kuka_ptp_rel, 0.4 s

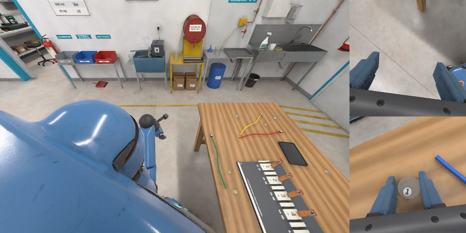R joints 40 40 43 -24 -43 -144, 589 -721 19, 31 -63 -71, -90 -45 0, 38. L joints 43 -3 136 12 -109 121, 374 429 134, 42 12 -90, -32 -91 -27, 94. Torso joints 707. Base. Head 42 47. Camera 90 53 772, 51 45 -73, 66 -75 0

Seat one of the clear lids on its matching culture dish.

R: PTP_REL {A1 -0.21, A2 -1.83, A3 15.82, A4 3.51, A5 -13.33, A6 -5.48}
R: GRIP(35.0)
